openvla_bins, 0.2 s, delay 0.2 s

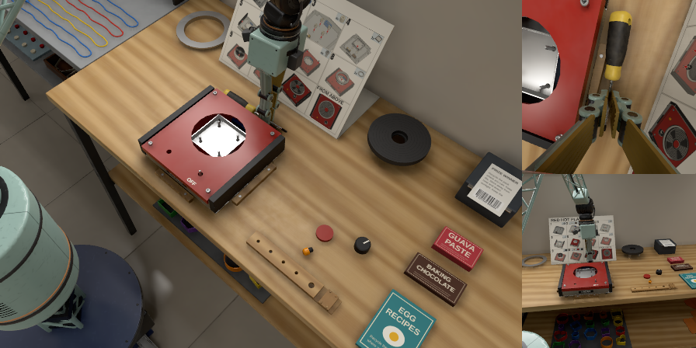R 15 -153 1197, -11 67 74, 57 -57 60, 5. Base. Camera 947, 0 -55 -84

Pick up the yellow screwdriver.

128 123 129 128 132 134 0 128 128 128
